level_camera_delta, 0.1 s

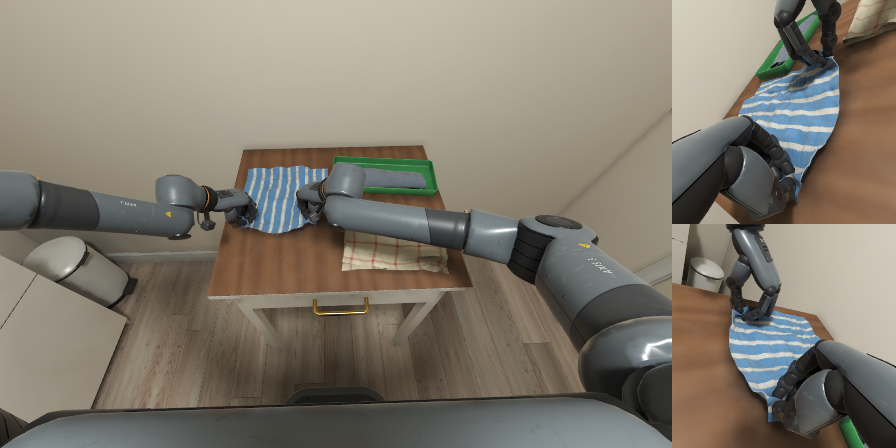R -67 592 458, -3 100 0, -69 -2 73, 0, tips 18 42 122, 24 58 125, 6 56 124, -13 52 121. L -261 626 468, 2 100 2, -66 2 -75, 2, tips 18 -40 120, 24 -57 122, 6 -60 122, -14 -60 121. Base. Head -2 54. Camera 1440, 0 81 59, 100 0 0

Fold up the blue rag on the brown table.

R500500501500500500500t501510496i499492497m500497499r500500500 L502504502500500500498t500498500i500502500m500502501r500502500 B500500500 E499500
